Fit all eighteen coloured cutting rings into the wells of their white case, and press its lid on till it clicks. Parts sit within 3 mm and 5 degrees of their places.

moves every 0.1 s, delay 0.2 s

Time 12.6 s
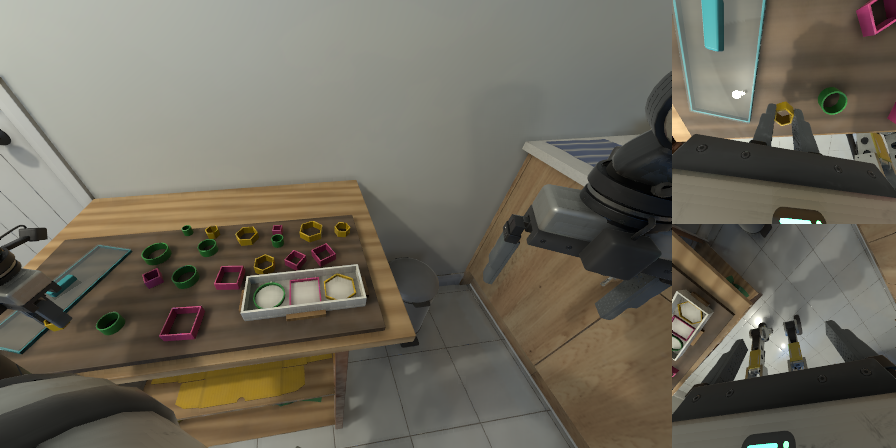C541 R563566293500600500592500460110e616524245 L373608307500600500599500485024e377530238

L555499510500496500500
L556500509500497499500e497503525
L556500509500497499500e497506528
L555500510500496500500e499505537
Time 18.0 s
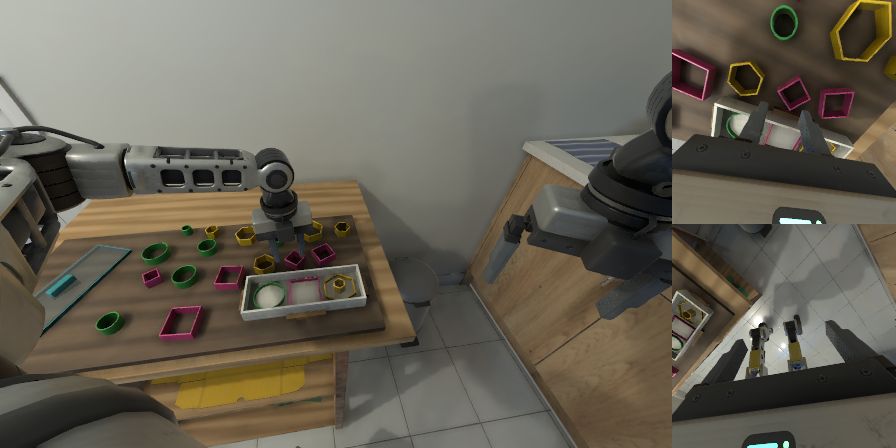C541 R563566293500600500592500460110e616524245 L471607345501600500596499529045e409537315

L451500526500492500500e483495486
L452500526500493500500
L452500525500493501500
L451500525500492501500
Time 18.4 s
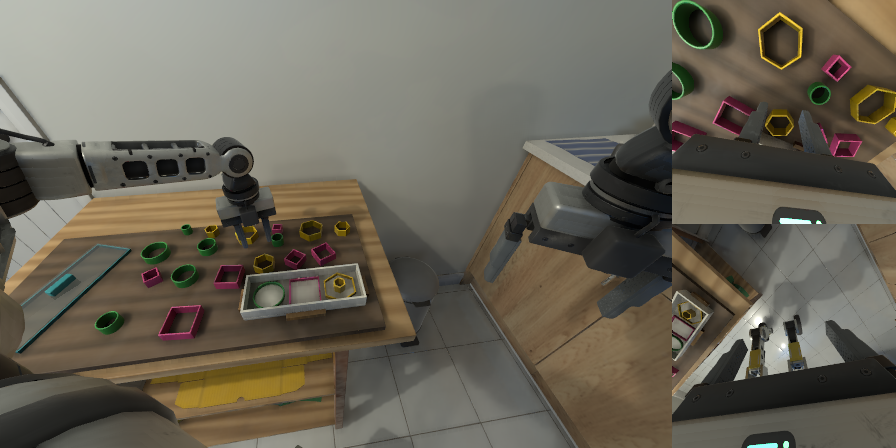C541 R563565293500600500592500460110e616524245 L450606356501600499592500540045e400535308

L451500525500492500500
L452501525501493500500
L455502523501493501500
L464503519500494501500
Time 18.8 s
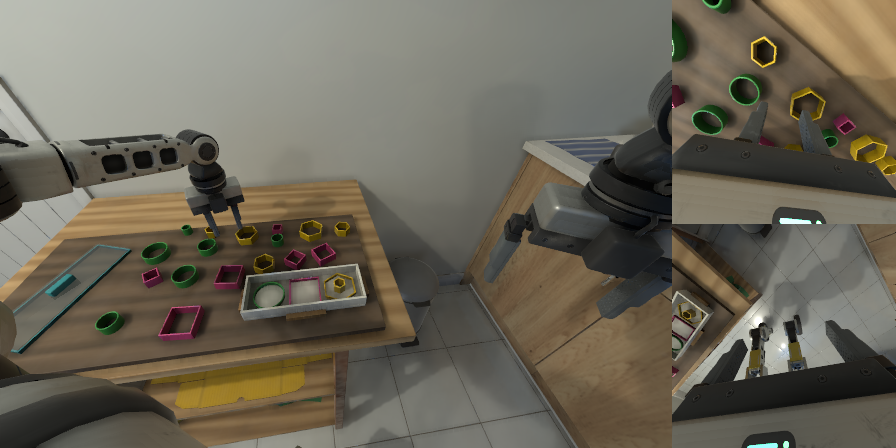C541 R563565293500600500592500460110e616524245 L429607367501600499587500550045e397535305

L475504514500496500500
L487505508
L495507502
hold
